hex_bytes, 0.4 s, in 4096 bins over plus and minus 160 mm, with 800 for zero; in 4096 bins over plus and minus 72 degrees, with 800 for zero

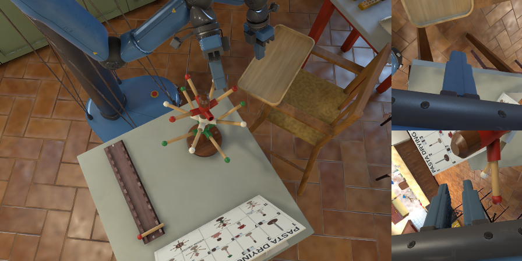R 46 697 417, 24 60 -77, -4 79 61, 20. L 201 881 642, 19 95 -23, 58 -30 -76, 0. Base. Camera 1859, -3 93 38, 100 3 0

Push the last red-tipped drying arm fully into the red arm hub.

A005BDA06750805793C9F800800800800800800FFF800800800
